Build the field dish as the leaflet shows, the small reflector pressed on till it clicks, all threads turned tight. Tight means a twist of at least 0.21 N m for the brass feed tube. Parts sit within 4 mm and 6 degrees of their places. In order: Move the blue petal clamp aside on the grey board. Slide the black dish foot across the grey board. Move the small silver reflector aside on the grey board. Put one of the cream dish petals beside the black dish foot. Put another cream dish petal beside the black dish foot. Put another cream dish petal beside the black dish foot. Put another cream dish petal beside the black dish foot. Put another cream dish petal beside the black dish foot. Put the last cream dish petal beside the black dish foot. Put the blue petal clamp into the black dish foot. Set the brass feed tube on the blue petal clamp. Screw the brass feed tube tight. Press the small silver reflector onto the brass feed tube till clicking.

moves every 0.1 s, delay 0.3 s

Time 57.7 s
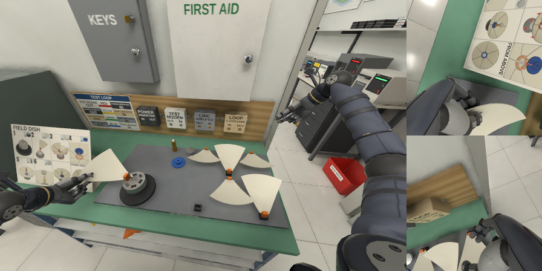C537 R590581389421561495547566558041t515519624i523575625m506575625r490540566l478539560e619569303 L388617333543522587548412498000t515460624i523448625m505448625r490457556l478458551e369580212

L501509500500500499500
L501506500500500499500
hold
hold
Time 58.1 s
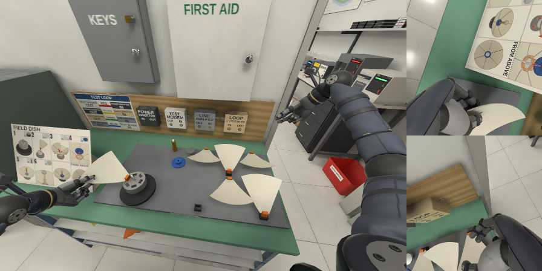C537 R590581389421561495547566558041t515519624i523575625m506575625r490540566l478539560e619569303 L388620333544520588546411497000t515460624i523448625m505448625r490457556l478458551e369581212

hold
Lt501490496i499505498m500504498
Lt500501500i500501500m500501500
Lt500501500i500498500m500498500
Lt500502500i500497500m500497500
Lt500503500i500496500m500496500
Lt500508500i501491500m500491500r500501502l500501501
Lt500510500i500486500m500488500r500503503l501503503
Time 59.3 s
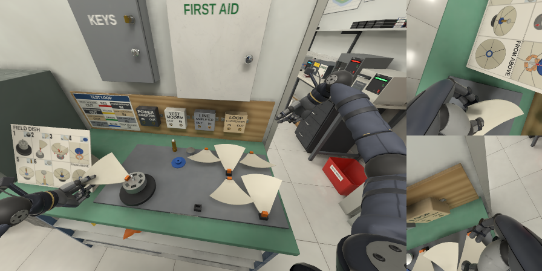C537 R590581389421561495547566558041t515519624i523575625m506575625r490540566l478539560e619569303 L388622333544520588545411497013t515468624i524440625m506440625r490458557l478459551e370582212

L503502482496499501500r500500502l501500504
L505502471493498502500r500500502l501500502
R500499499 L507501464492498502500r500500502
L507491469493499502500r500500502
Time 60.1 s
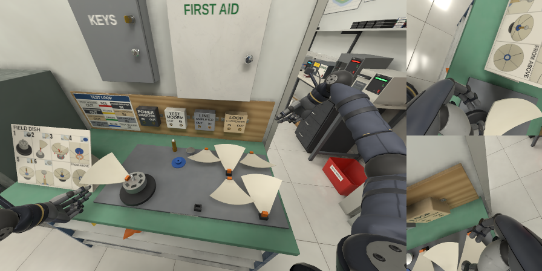C537 R590580389421561495547566559041t515519624i523575625m506575625r490540566l478539560e619569303 L391622319541531586548413509026t515474624i524433625m507433625r490460565l479461560e368572203

hold
hold
L507483501498500498500
L517468502495500496500
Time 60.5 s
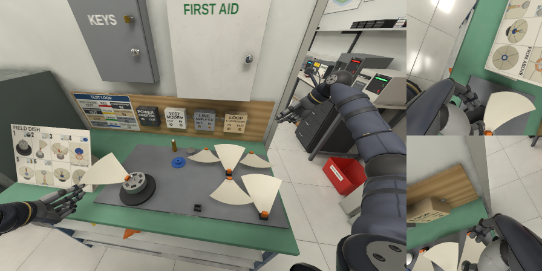C537 R590581389421561495547566558041t515519624i523575625m506575625r490540566l478539560e619569303 L392615317540532586548413510026t515474624i524433625m507433625r490460566l479461560e368567201

L532468504492500495500
L544478505490500493500
L549486507491500493500
L551491507492500494500
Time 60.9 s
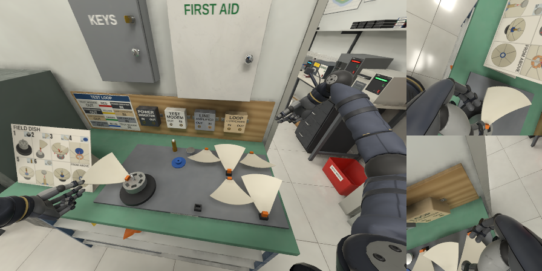C537 R590580389421561495547566558041t515519624i523575625m506575625r490540566l478539560e619569303 L394610317541532585546412511026t515474624i524433625m507433625r490460566l479461560e368568203

L553494507492500495500
L553496507493500495500e513519552
L553498506494500495500
L553499505494500496500
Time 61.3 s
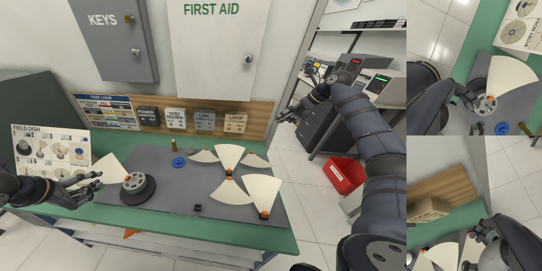C537 R590581389421561495547566558041t515519624i523575625m506575625r490540566l478539560e619569303 L415601319545540580537410525026t515474624i524433625m507433625r490460566l479461560e369579220

L553500505494500496500
L552500505495500496500
L552501503496500496500
L552502502496500497500
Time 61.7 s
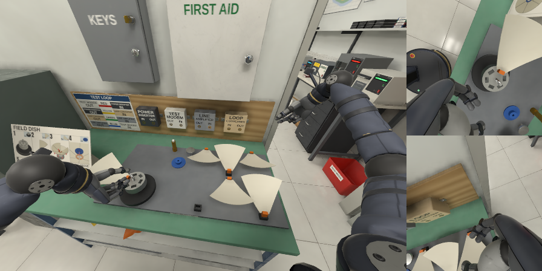C537 R590581389421561495547566558041t515519624i523575625m506575625r490540566l478539560e619569303 L438600322547545576530411534026t515474624i524433625m507433625r490460566l479461560e376587242

L552503500496501498500
L552505498497501498500
L552506496498500498500
L552507493
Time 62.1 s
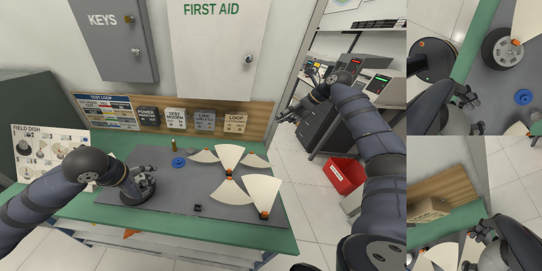C537 R590581389421561495547566558041t515519624i523575625m506575625r490540566l478539560e619569303 L461601324549547573526412540026t515474624i524433625m507433625r490460566l479461560e388591262

L551509490499500499500e535500526
L550511488e530493524
L548514485e528488522
L545517483e531495518
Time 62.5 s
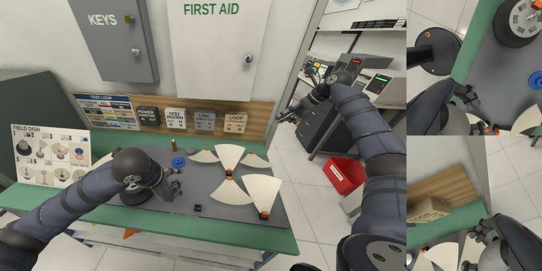C537 R590581389421561495547566558041t515519624i523575625m506575625r490540566l478539560e619569303 L481603323551549571524413543026t515474624i524433625m507433625r490460566l479461560e404594276

L541522484e533507511
L536526487
L525527492
L513525496
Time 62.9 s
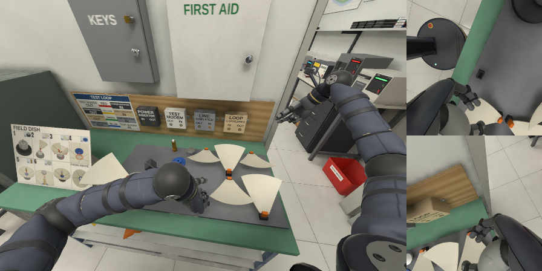C537 R590581389421561495547566558041t515519624i523575625m506575625r490540566l478539560e619569303 L505609317551549571524413543026t515474624i524433625m507433625r490460566l479461560e417591286

L504515498
L500506499
hold
hold
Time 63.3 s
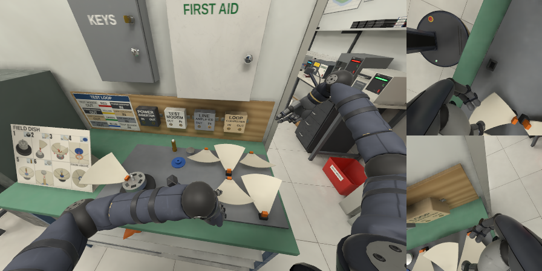C537 R590580389421561495547566558041t515519624i523575625m506575625r490540566l478539560e618569303 L516620313551549571523413543026t515474624i524433625m507433625r490460566l479461560e426597286

L500508500
L499516500
L499519501
L500516503
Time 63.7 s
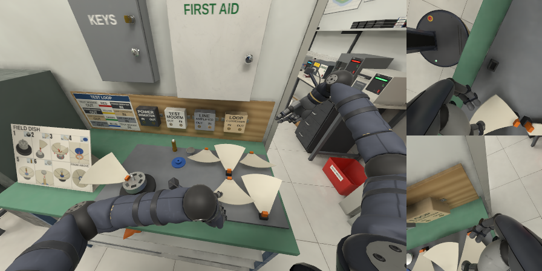C537 R590580389421561495547566558041t515519624i523575625m506575625r490540566l478539560e619569303 L517622313551549571523413543026t515474624i524433625m507433625r490460566l479461560e427598286

L500513509
L500511516
L500510519
L500508518t500498500i500502500m500502500
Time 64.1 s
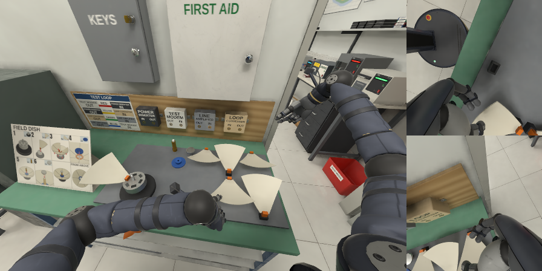C537 R590580389421561495547566558041t515519624i523575625m506575625r490540566l478539560e619569303 L517629314551549571523413543026t515474624i524433625m507433625r490460566l479461560e426600284

L500506513t500496500
L500504509t500498500i500502500
L501502504t500495499i500503500m500502500
Lt500501500i500499500m500499500
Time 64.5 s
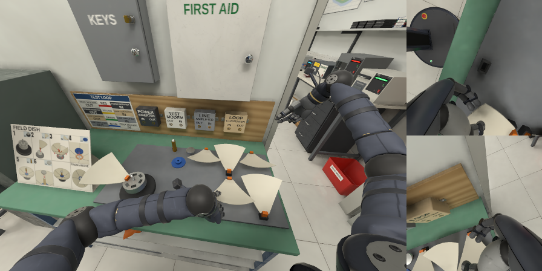C537 R590580389421561495547566558041t515519624i523575625m506575625r490540566l478539560e619569303 L517634321551549571523413543025t515473624i524433625m507433625r490460566l479461560e426601283

L500500500t500494499i499502499m500502499r500500499l500500499
Lt500499500i500504500m500503500r500500501l500499500
Lt500498501i500503501r500500501l500499500
Lt500499501i500503501m500503501r500500501l500500501
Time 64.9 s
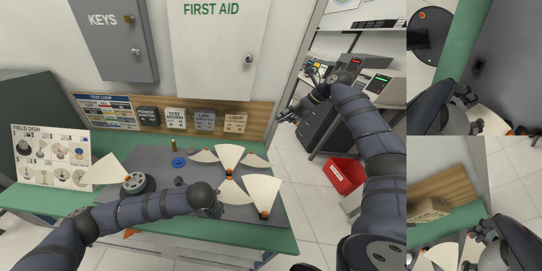C537 R590580389421561495547566558041t515519624i523575625m506575625r490540566l478539560e619569303 L517635324551549571523413543018t515469624i524436625m507435625r490460566l479461560e426601284

Lt500497501i500505500m500504501
Lt500496500i500506499m500504500
Lt500495500i500506500m500505500
Lt500495500i500505500m500506500
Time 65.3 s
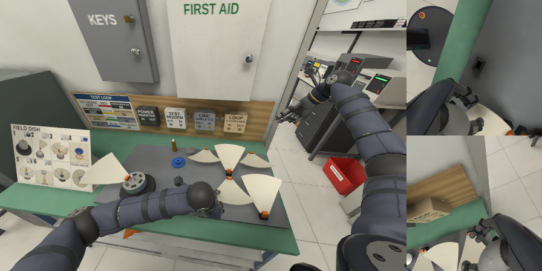C537 R590580389421561495547566558041t515519624i523575625m506575625r490540566l478539560e619569303 L517635324551549571523413543014t515467624i524439626m507438625r490460566l479460560e426601284

Lt500495500i500505500m500505500
Lt500495500i500503500m500505500
Lt500495498i499503499m500502499l500500499
Lt501487495i498506497m499505497r500500497l501500497
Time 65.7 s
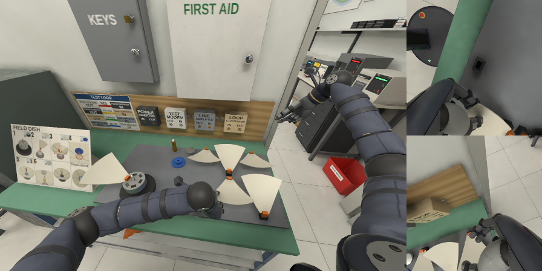C537 R590580389421561495547566558041t515519624i523575625m506575625r490540566l478539560e619569303 L517635324551549571523413543002t515462625i524446626m507444626r490460566l478461560e426601284

Lt502480491i497510495m499508494
Lm499509495r500500497l501499497
Lt502480492i498511496r500500497l501500497
L498498498502500498500t502481492r500500497l500500498
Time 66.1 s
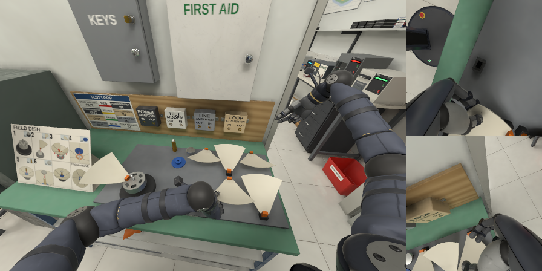C537 R590580389421561495547566558041t515519624i523575625m506575625r490540566l478539560e619569303 L517635324551549571523413543000t515461625i524447626m507446626r490460566l479461559e426601284

L498497498503500496500r500500497l500500498
L497495498504500495500m499509495r500500497l500500498
L497491497504500495500
L498487497503501497500r500499497l500499498
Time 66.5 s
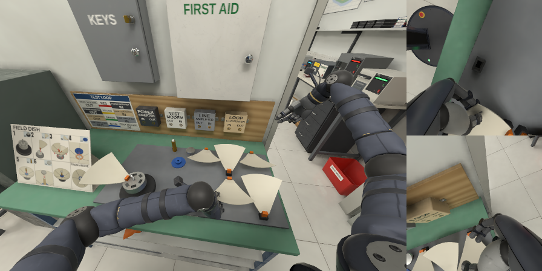C537 R590581389421561495547566558041t515519624i523575625m506575625r490540566l478539560e619569303 L517635324552548571522412542000t515460624i524448626m507447625r490460561l479461555e425601283

L499483498502501498500
L500476500
L500472500t503480492i497509496m499510495r499499499l500499499
L500480500
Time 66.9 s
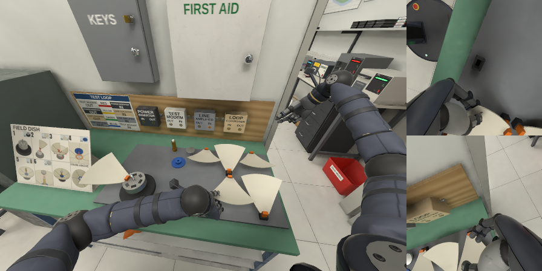C537 R590580389421561495547566558041t515519624i523575625m506575625r490540566l478539560e619569303 L516631323554541573517409538000t515460624i524448625m507446625r490460558l479460553e422602282

L500493500
Lr500498499
hold
L498497500
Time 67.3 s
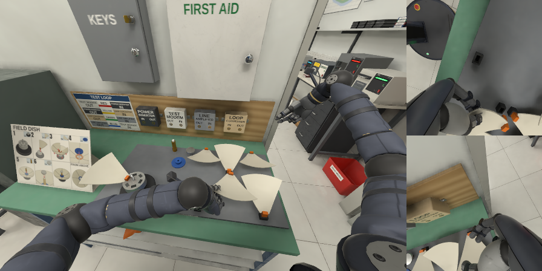C537 R590581389421561495547566558041t515519624i523575625m506575625r490540566l478539560e619569303 L516621323555540573517409537000t515460624i523449625m507447625r490459557l478459551e422598284

L490485499
L478473498500501499500
L462477497500503499500
L451487495499504499500
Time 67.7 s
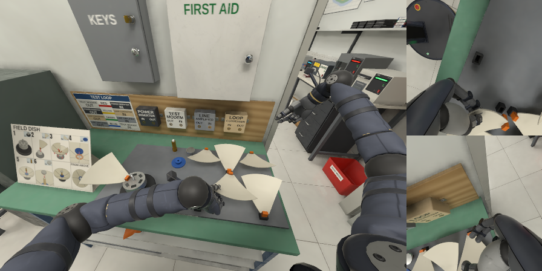C537 R590580389421561495547566558041t515519624i523575625m506575625r490540566l478539560e619569303 L516621323555540573517409537000t515460624i523449625m507447625r490457556l478459551e422597284

L446494495499505499500
L445497495499506499500
L445497496499506499500
L446495497499507499500t504479491
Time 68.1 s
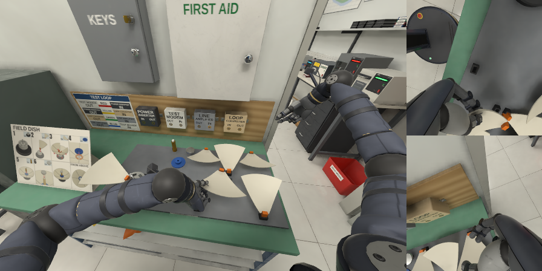C537 R590581389421560495547566558041t515519624i523575625m506575625r490540566l478539560e618569303 L501612321558540571517409537000t515460624i523449625m507447625r490457556l478459551e408593280

L446493499499507499500
L446491500499506499500
L446490501499506499500
L447488502499507499500
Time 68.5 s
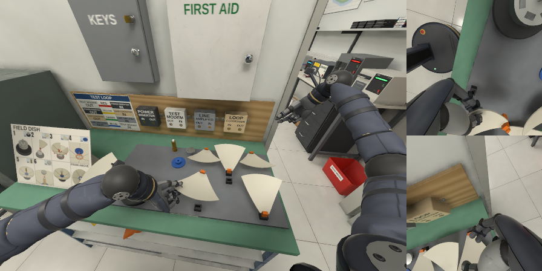C537 R590580389421560495547566558041t515519624i523575625m506575625r490540566l478539560e619569303 L478611319565540565519409537000t515460624i523449625m507447625r490457556l478459551e387589263

L447487502498507499500
L447486502498507499500
L447486503499507499500
L447486503499508500500
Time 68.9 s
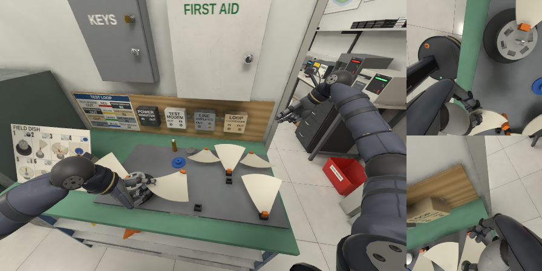C537 R590580389421561495547566558041t515519624i523575625m506575625r490540566l478539560e619569303 L458607319571540558521409537000t515460624i523449625m507447625r490457556l478459551e375581245

L448486503498508500500
L448487504498508499500
L447489504499507499500e497489496
L447492504499507500500
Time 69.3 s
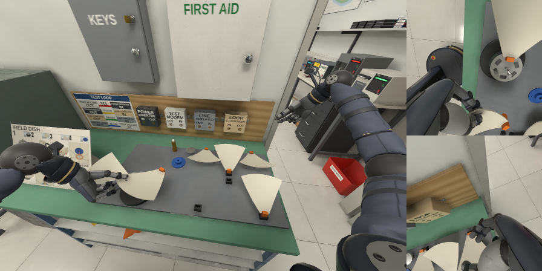C537 R590580389421561495547566558041t515519624i523575625m506575625r490540566l478539560e619569303 L432600320578541548525410536000t515460624i523449625m507447625r490457556l478459551e370576235

L446497503498507500500
L449505503498506500500
L461517503499504500500
L474527502500503500500
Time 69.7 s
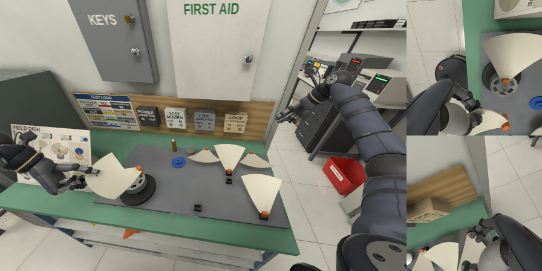C537 R590581389421561495547566558041t515519624i523575625m506575625r490540566l478539560e619569303 L409596320583541538528411536000t515460624i523449625m507447625r490457556l478459551e369571233

L486528501
L495523500t505479492i498508497
L499513500
L500505499
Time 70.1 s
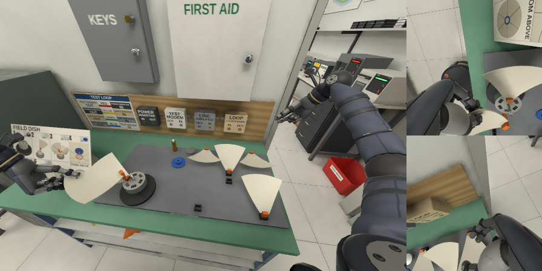C537 R590581389421561495547566558041t515519624i523575625m506575625r490540566l478539560e619569303 L391602321586541531529411535000t515460624i523449625m507447625r490457556l478459551e370572236

hold
hold
L502500502501501501500
L504502503503501502500
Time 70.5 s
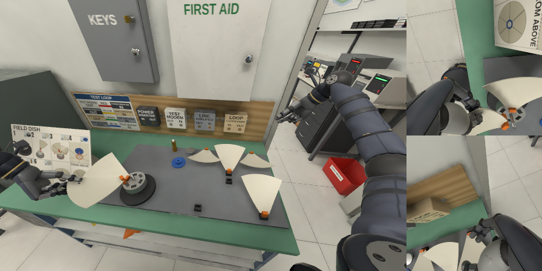C537 R590581389421561495547566558041t515519624i523575625m506575625r490540566l478539560e619569303 L390608321586541531530411535000t515460624i523448626m507446625r490457556l478459551e370574236

L504504502503501501500
L501506500
L500504499500500500500
hold
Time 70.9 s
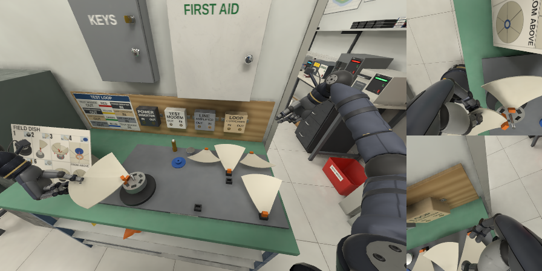C537 R590581389421561495547566558041t515519624i523575625m506575625r490540566l478539560e619569303 L391609322585542531532411533000t515460624i523448626m507446625r490457556l478459551e370575235

hold
hold
L500502500
L499505500501500500500
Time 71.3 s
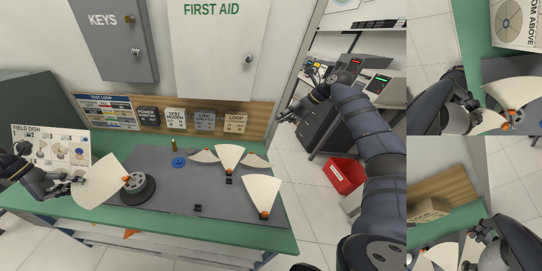C537 R590581389421561495547566558041t515519624i523575625m506575625r490540566l478539560e619569303 L391610322585542531532411531000t515460624i523448626m507446625r490457556l478459551e370575235

L499506499
L499505499
L500504499
L500504499
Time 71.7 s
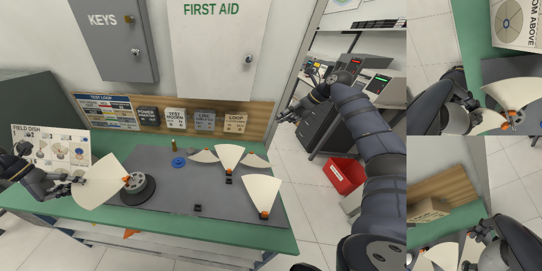C537 R590581389421561495547566558041t515519624i523575625m506575625r490540566l478539560e619569303 L391611322585542531532411531000t515460624i523448626m507446625r490457556l478459551e370575235

L499504499
L499505500
L499506500
L500507500500500499500
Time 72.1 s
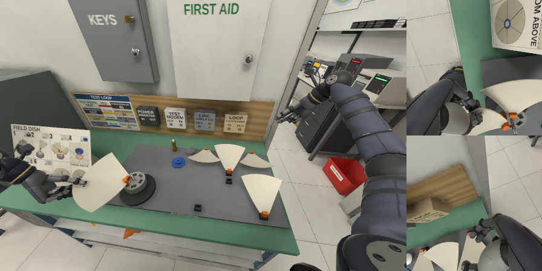C537 R590581389421561495547566558041t515519624i523575625m506575625r490540566l478539560e619569303 L391613321585542531532411531000t515460624i523448626m507446625r490457556l478459551e370576234

L500508500501500498500
L500508500501500498500
L500509500
L501510500500500499500
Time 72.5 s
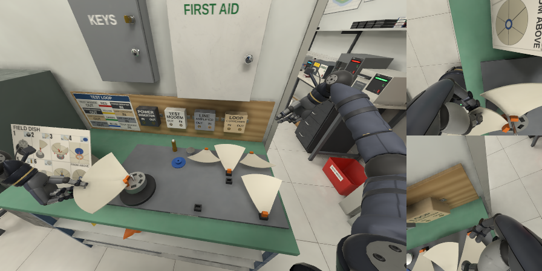C537 R590581389421561495547566558041t515519624i523575625m506575625r490540566l478539560e619569303 L391616321585541531532410531000t516460624i523448626m507446625r490457556l478459551e370577234

hold
L501502501
hold
hold
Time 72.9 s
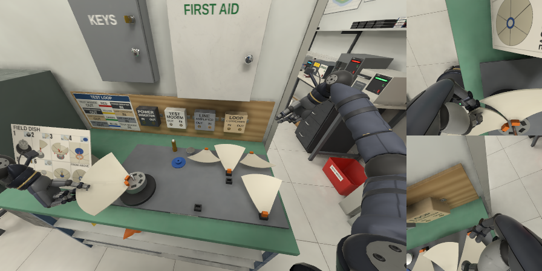C537 R590580389421561495547566558041t515519624i523575625m506575625r490540566l478539560e619569303 L391620322586539532530410530000t516460624i523448626m507446625r490457556l478459551e370579234

Lt503484494i499507498m499508497
Lt501495498i500502499m499503499
Lt500501500i500499500m500499500
Lt500502500i500498500m500498500
Lt500502500i499496500m500496500
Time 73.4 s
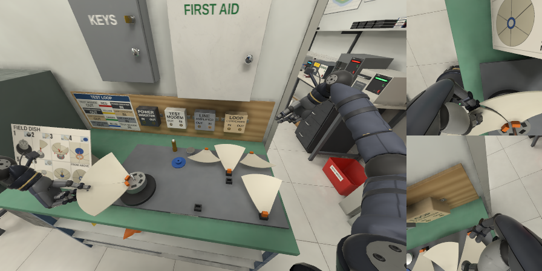C537 R590580389421561495547566558041t515519624i523575625m506575625r490540566l478539560e619569303 L390621322586539532530409530000t516460625i524448626m507446625r490457556l478459551e371579234

Lt500504500i500496500m500496500
Lt500511500i499487500m500488500r500502504l500501502
Li500488500m500489500r500501504l501502505
Lm499492500r500502507l501502505
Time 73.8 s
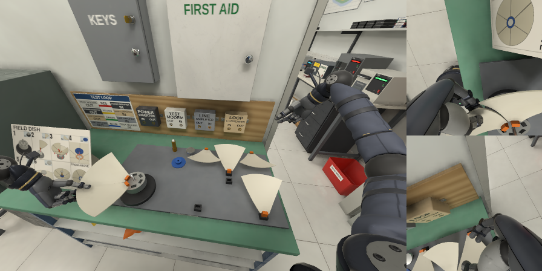C537 R590581389421561495547566558041t515519624i523575625m506575625r490540566l478539560e619569303 L391621322586539532530409530004t515463625i523445626m507443625r490457556l478459551e370579234

Lm499498500l500500502
Lr500500503l500501502
Lm500501500r500500502l500500502
L499499498r500500502
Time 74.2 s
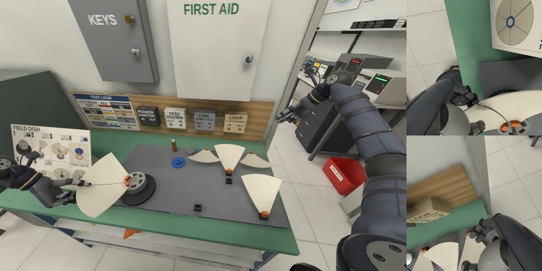C537 R590581389421561495547566558041t515519624i523575625m506575625r490540566l478539560e619569303 L391621322586539532530409530026t515473625i523433626m507432625r490459562l479461556e370579234

L493496491502501503500r500500502l501500502
L486492483503502507500
L482487476503503510500r500500501
L481482474503503510500l500500501
L487471481502502507500
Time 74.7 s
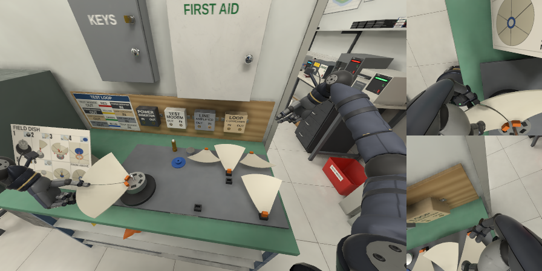C537 R590581389421561495547566558041t515519624i523575625m506575625r490540566l478539560e619569303 L390620320586540532532410529026t515474625i523432626m506433625r490460565l478461558e370578232

L493465491
L498475498
hold
hold
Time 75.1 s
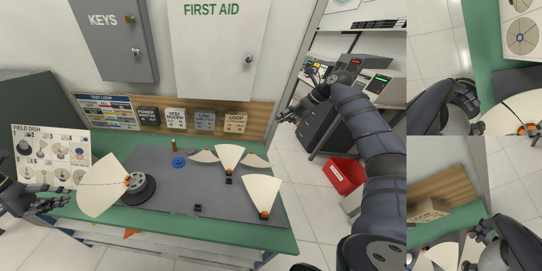C537 R590580389421561495547566559041t515519624i523575625m506575625r490540566l478539560e619569303 L382612311581550531544414524026t515474625i523432626m507433625r490459566l479461560e367572222

hold
R500504485499503504500t500503501i500497501m500497501
R500511470499506508500t500504501i500496501m500496501
R501520462499507509500t500505500i500496500m500495500
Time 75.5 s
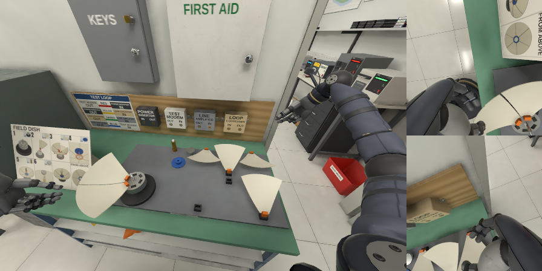C537 R590581389421561495547566558041t515519624i523575625m506575625r490540566l478539560e619569303 L382606310581550530545414524026t515474625i523432626m507433625r490460566l479461560e367570222

R499527460499507510500t500505500i500494500m500494500e533439437
R496532458498507511500t500505499i500497499m500497499r500500499e519421444
R498534456498509511500t500501500i500498500m500498500e506433455
R501533455499510512500t500504499i500497499m500497499
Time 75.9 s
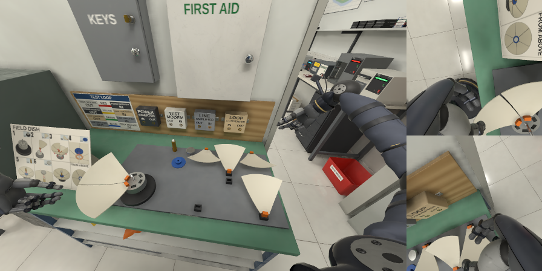C537 R590585379416554500545571554034t515522625i523572626m506571626r490540566l478539560e629565288 L382606310581550530544414524026t515474625i523432626m507433625r490460566l479461560e367570222

R503532452499511513500t499500500i500499500m500499500
R505530450499511513500t500504499i500498499m500498499l501500499
R504528449500511514500t500499501i500501501m500501501r500500501l501500500
R503527450501511514500
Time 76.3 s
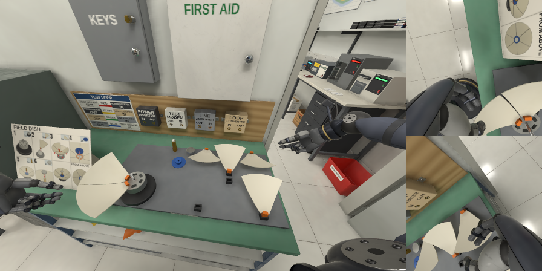C537 R589599361408539510539579548026t515526624i523568625m506567625r490540566l478539560e635538267 L382606310581550530544414524026t515474625i523432626m507433625r490460566l479461560e367570222

R502530452502511514500
R501536461502509512500t500499500
R501542471501506508500
R501541482500503504500
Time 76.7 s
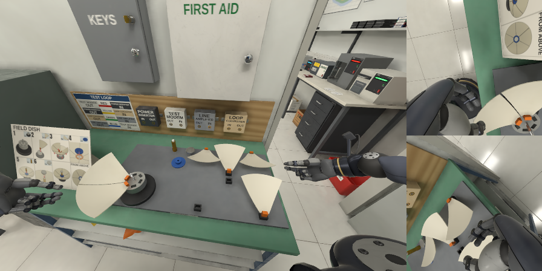C537 R590610341405519526529586543025t515527624i523567626m506567625r490540566l479539560e635536250 L382606310581550530544414524026t515474625i523432626m507433625r490460566l479461560e367570222

R501535491
R500522497
hold
hold
